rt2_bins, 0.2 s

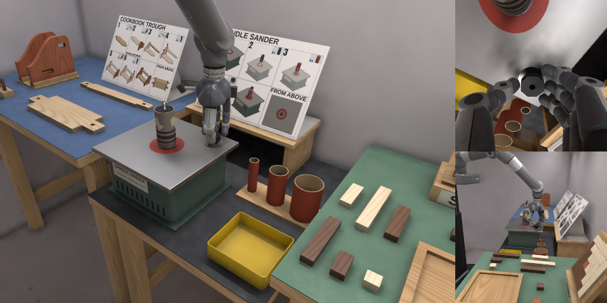R 718 -11 921, 0 0 -100, 79 61 0, 43, tips 0 -32 176, 30 25 177, 0 35 179, -30 26 177. Camera 129 -654 1399, 60 60 -53, 71 -70 3

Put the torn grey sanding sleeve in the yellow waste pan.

0 124 129 149 135 133 113 132 128 119 128 128 139 129 128 135 128 128 139 129
